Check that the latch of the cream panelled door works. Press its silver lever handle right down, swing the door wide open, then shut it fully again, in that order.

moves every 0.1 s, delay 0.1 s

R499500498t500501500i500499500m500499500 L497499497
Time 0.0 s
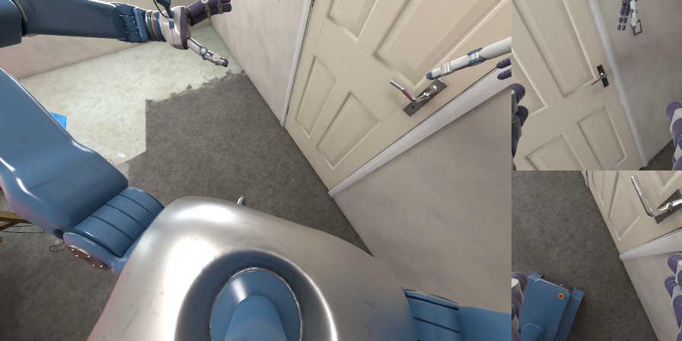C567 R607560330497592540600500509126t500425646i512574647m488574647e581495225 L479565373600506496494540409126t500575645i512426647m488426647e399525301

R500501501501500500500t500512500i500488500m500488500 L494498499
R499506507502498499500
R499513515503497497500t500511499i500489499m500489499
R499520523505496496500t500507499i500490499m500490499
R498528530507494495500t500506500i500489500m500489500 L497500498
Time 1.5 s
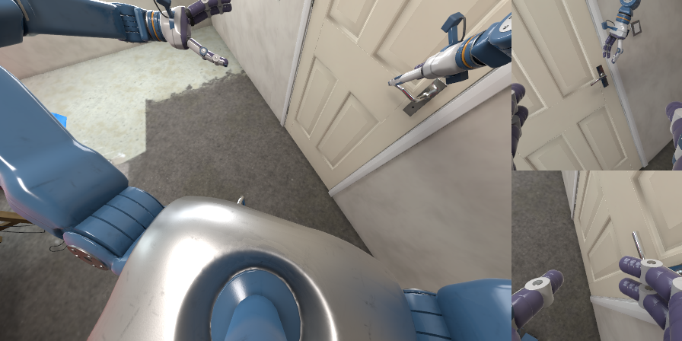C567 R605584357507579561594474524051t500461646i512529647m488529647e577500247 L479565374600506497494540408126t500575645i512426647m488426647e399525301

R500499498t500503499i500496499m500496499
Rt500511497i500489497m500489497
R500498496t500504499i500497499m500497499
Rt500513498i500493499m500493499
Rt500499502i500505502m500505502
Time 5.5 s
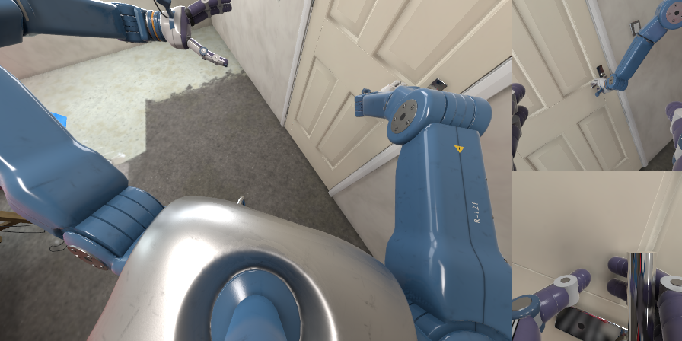C567 R640631386583529548508409542013t500487646i512518647m488517647e573561294 L479565374600506497494539408126t500575645i512426647m488426647e399525301

R505515484488500490500t500505500i500501500m500501500
R505512483488500491500t500505500
R505510483489500492500t500502499i500498499m500497499
R504508484491500494500t500509495i500492497m500490497
R503505487494500496500t500517490i500484494m500482494
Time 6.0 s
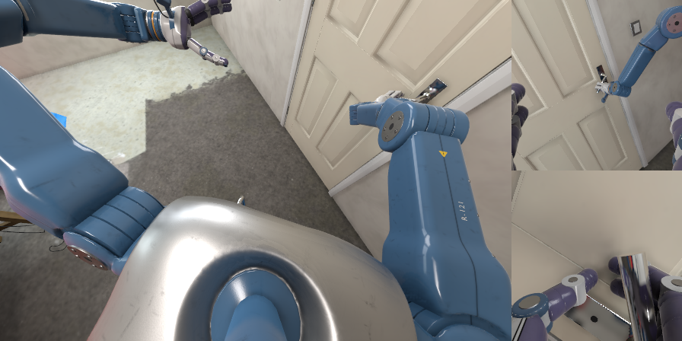C567 R643637381587525542494420560007t500494644i512517646m488519646e574567294 L479566374600506497494539408126t500575645i512426647m488426647e399525301

R502503489t500522486i500481492m500478491
Rt500515490i500486494m500482493
Rt500509495i500489496m500486496
Rt500502500i500494499m500492499
Rt500496503i500500501m500497501
Rt500491504i500504502m500501501
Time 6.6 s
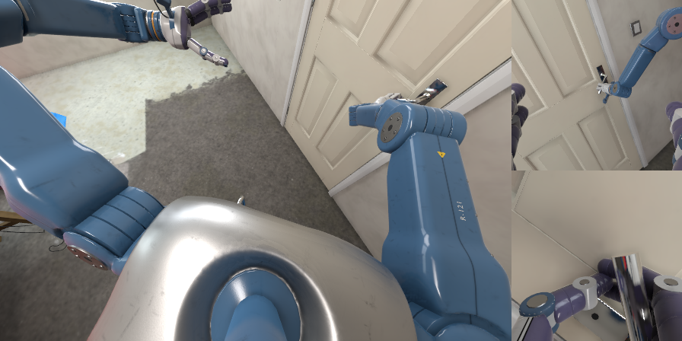C567 R643637381588525541493422562000t500505639i512509644m488511644e574567294 L479566374600506497494539408126t500575645i512426647m488426647e399525301

Rt500489504i500506502m500502501
R500501492502499502500t500491504m500501501
R498498494504498503500t500504498i500495498m500492498
R495496496505497504500t500517491i500485494m500482494
R491495496506497505500t500521487i500482492m500479491
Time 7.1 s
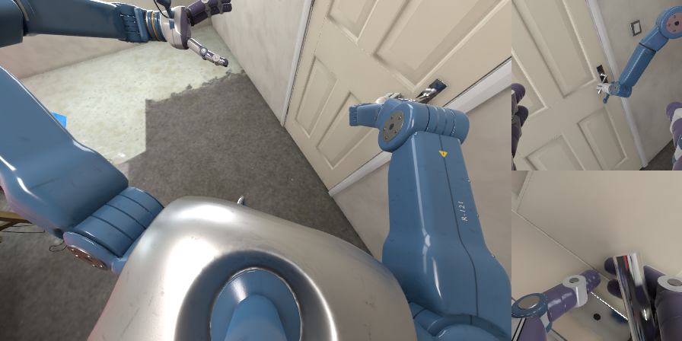C567 R642637381586526543494421561000t500498642i512512645m488514645e573565294 L479566374600506497494539408126t500575645i512426647m488426647e399525301

R485494496507497506500t500515491m500484493
R480494495507497507500t500509495i500491496m500490496
R474493495507497508500t500502500i500497499m500495499
R470491495508497508500t500496502i500501501m500500501
R470486498510496510500t500491504i500505502m500504502
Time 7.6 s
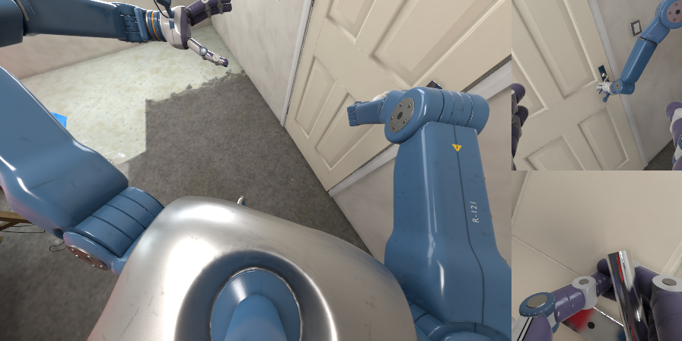C567 R634635381581531549501415552000t500504640i512509644m488509644e570557294 L479565374600506496494539408126t500575645i512426647m488426647e399525301

R471481501511495511500i500504502
R473476502511495512500t500494503
R474475502511496513500t500506497i500493498m500494498
R476479500510496513500t500517490i500485494m500486494
R477484498509496512500t500521487i500481492m500482492
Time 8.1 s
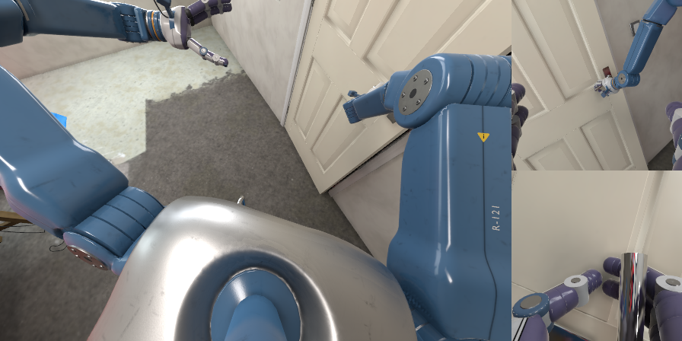C567 R620625383570536561515408536000t500497643i512513646m488511645e563542291 L479565374600506496494539408126t500575645i512426647m488426647e399525301

R478491495507497511500t500514491i500487494m500487494
R479497494506497510500t500491506i500502503m500501503
R480500495506497509500t500490506i500502503
R482500496505497509500t500480504i500509502m500509502
R485500497504497508500t500475502i500518501m500517501
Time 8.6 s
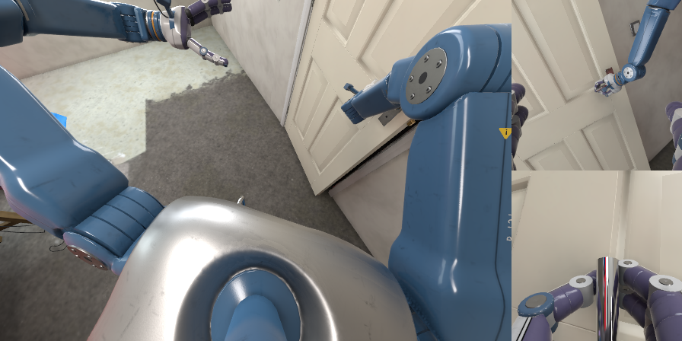C567 R608621383559540571532408525000t500499643i512509646m488508646e558534288 L479565374600506496494539408126t500575645i512426647m488426647e399525301

R487500498503498507500t500477500i500520499m500518500
R489501500503498506500t500486500i500514499
R491501501503498505500i500505500m500506500
R495502501502499504500i500499500
R496501500502499503500
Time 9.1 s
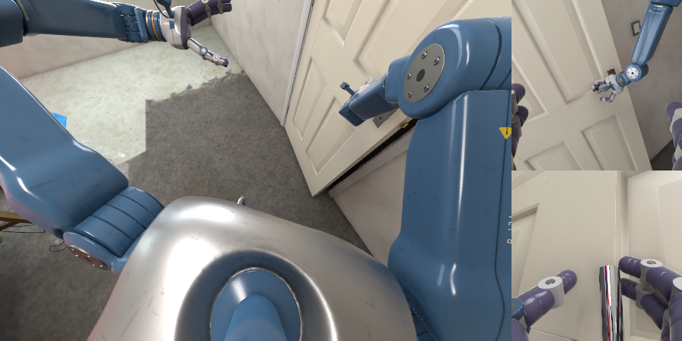C567 R601622384551542575542412520038t500472645i512529646m488526647e556532288 L479565374600506497494539408126t500575645i512426647m488426647e399525301

hold
hold
hold
R499494491500498498500t500504500i500495500m500494499 L499503496495499499500t500488500i500512500m500512500
R498489482499497496500t500500501i500499500m500500499 L503508495489499497500
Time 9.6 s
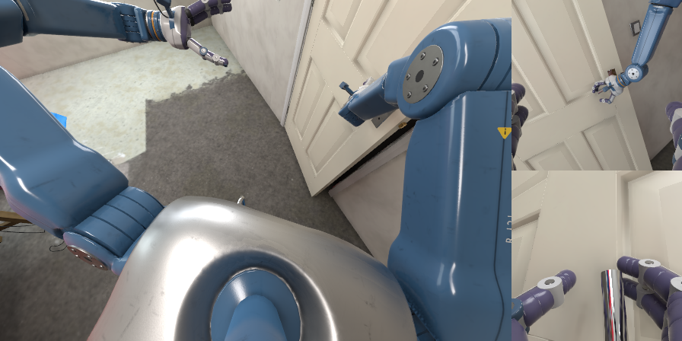C567 R600623384549542577544412520037t500472645i512527646m488527647e556532287 L479565374600506497494539408126t500575646i512426647m488426647e399525301

R494485474498495494500i500501500m500501500 L506514494481499495500t500489500i500511500m500511500
R490482468497493493500i500502500 L509518493476499493500t500493499i500510499m500510499
R486483466497491491500 L510521493473499492500t500494500i500509500m500509500
R484487466497489490500 L510523493471498492500t500494500i500504500m500504500
R485494469497488489500 L511524493471498493500t500499500i500501500m500501500
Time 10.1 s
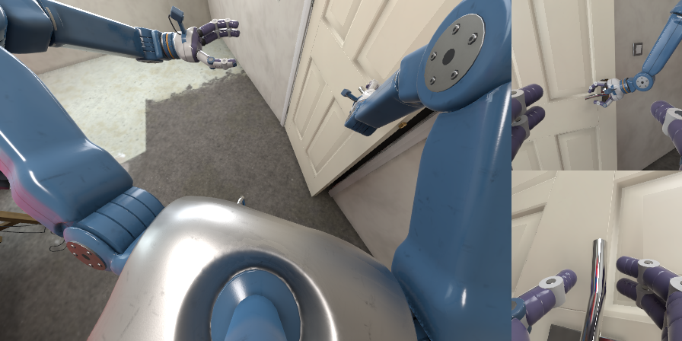C567 R596615370544539581529409528037t500472646i512526647m488526647e550520280 L484575372600493497497500400097t500559646i512445647m488445647e404529309

R489501472496487489500 L511524492472499493500t500497501i500507500m500507500
R492510475495486488500 L512525491471499492500t500499500i500502500m500502500
R495516479496486488500t500495500i500506500m500505500 L512524491471498492500t500497500
R497523482496486489500t500491500i500510500m500509500 L512524491471498493500t500489500i500507500m500507500
R500527484496486489500t500495500i500505500m500505500 L512524491471499493500t500498500i500499500m500499500
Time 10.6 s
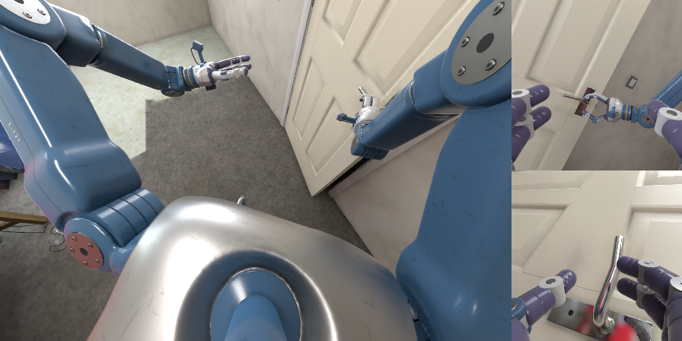C567 R591618358533537587504408538039t500471646i512527647m488527647e555519279 L491586369598481505496455411091t500556646i512448647m488448647e411533316

R504530486497487488500t500488500i500512500m500512500 L511524490472499493500
R507531487497488489500 L511524490472498493500t500504499
R509533486497489489500 L511525489471498493500
R511533486498489488500 L511525488471498493500
R512534486499489488500 L510525487471498493500
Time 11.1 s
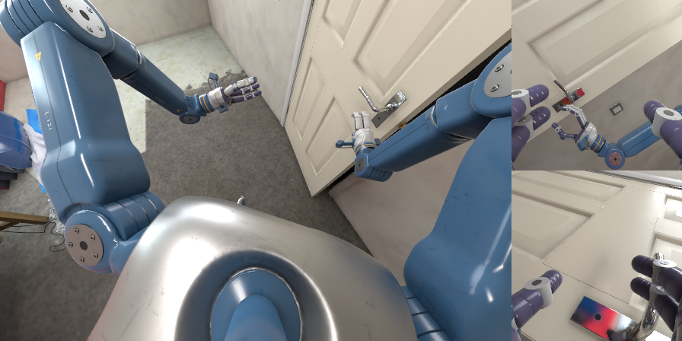C567 R594636351520538591473413542067t500457646i512542647m488541647e582535282 L499601364594474521487414451089t500554645i512447647m488447647e425541325

R513534486499490488500 L510524487471498493500
R514535485499490487500 L510524486471498493500
R514533484500490487500 L509524486472498493500
R515533483500490487500 L509525485472498493500
R515533483500489487500 L509525484471498492500
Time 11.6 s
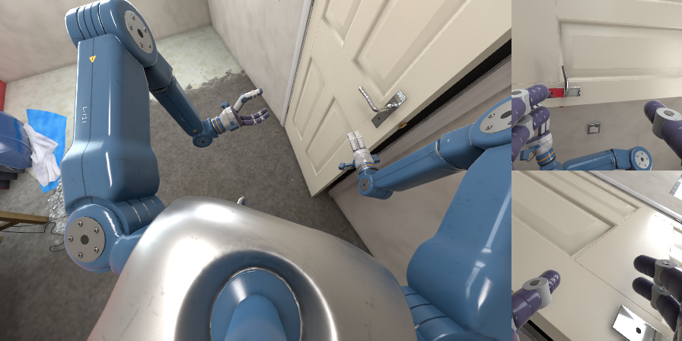C567 R600652345512535593449422536068t500457646i512542647m488542647e597550280 L504613359590477536477403495089t500554645i512447647m488447647e437546329

R515532484501489486500 L509524483471497493500
R516531484501490486500 L508524482472497493500
R517530485501490486500 L507525481472497493500
R518529487501489485500 L507525480472498492500
R518528490501489485500 L507525480472497492500
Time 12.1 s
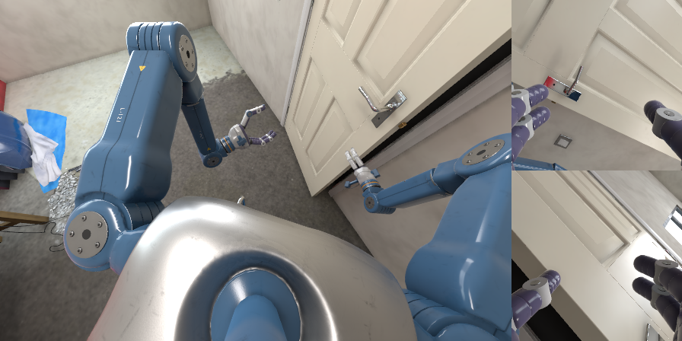C567 R608670337502532595425438523068t500457646i512542647m488542647e608570274 L509627351586488550463418543089t500554645i512447647m488447647e455554331

R519526492501489485500 L507524479472497492500
R519524494501489484500 L507525477471497492500
R519523494501489484500 L507524477471496492500
R518521495501490485500 L506524476472496492500
R517520495501490485500 L505524475473496491500
